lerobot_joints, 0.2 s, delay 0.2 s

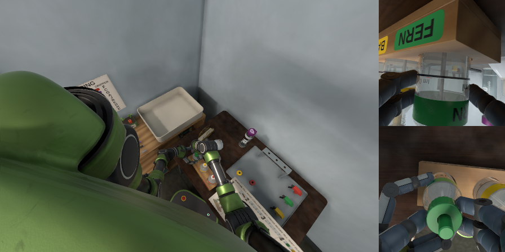R joints -46 8 77 23 -52 144, 398 156 142, -1 -1 -100, -28 -96 1, 26, tips 0 -21 144, 12 22 146, -12 21 146. L joints 30 -9 58 94 -55 126, 396 159 73, 27 -86 -42, 95 30 0, 48, tips 0 34 145, 12 -32 146, -12 -32 146. Torso joints 803. Base. Camera 91 35 1043, 45 26 -86, 50 -87 0
{"right_j1.pos": -46.0, "right_j2.pos": 8.5, "right_j3.pos": 77.2, "right_j4.pos": 22.6, "right_j5.pos": -52.2, "right_j6.pos": 143.6, "right_grip.pos": 20, "right_thumb_x.pos": 0.0, "right_thumb_y.pos": -21.0, "right_thumb_z.pos": 144.4, "right_index_x.pos": 11.5, "right_index_y.pos": 22.5, "right_index_z.pos": 146.4, "right_middle_x.pos": -11.5, "right_middle_y.pos": 21.3, "right_middle_z.pos": 146.3, "left_j1.pos": 30.4, "left_j2.pos": -8.7, "left_j3.pos": 58.1, "left_j4.pos": 94.5, "left_j5.pos": -55.3, "left_j6.pos": 126.3, "left_grip.pos": 38, "left_thumb_x.pos": 0.0, "left_thumb_y.pos": 33.6, "left_thumb_z.pos": 145.1, "left_index_x.pos": 11.5, "left_index_y.pos": -31.9, "left_index_z.pos": 146.0, "left_middle_x.pos": -11.5, "left_middle_y.pos": -31.8, "left_middle_z.pos": 146.4, "t1.pos": 802.8, "forward.pos": 0.0, "left.pos": 0.0, "turn_left.pos": 0.0}

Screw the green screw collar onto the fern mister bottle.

{"right_j1.pos": -46.8, "right_j2.pos": 7.5, "right_j3.pos": 78.5, "right_j4.pos": 18.2, "right_j5.pos": -49.4, "right_j6.pos": 150.8, "right_grip.pos": 26, "right_thumb_x.pos": 0.0, "right_thumb_y.pos": -25.4, "right_thumb_z.pos": 144.8, "right_index_x.pos": 11.5, "right_index_y.pos": 26.3, "right_index_z.pos": 146.5, "right_middle_x.pos": -11.5, "right_middle_y.pos": 25.3, "right_middle_z.pos": 146.5, "left_j1.pos": 30.7, "left_j2.pos": -8.6, "left_j3.pos": 58.0, "left_j4.pos": 94.4, "left_j5.pos": -55.5, "left_j6.pos": 126.3, "left_grip.pos": 26, "left_thumb_x.pos": 0.0, "left_thumb_y.pos": 5.5, "left_thumb_z.pos": 136.7, "left_index_x.pos": 11.5, "left_index_y.pos": -8.9, "left_index_z.pos": 139.5, "left_middle_x.pos": -11.5, "left_middle_y.pos": -8.7, "left_middle_z.pos": 139.9, "t1.pos": 802.8, "forward.pos": 0.0, "left.pos": -0.1, "turn_left.pos": 0.0}
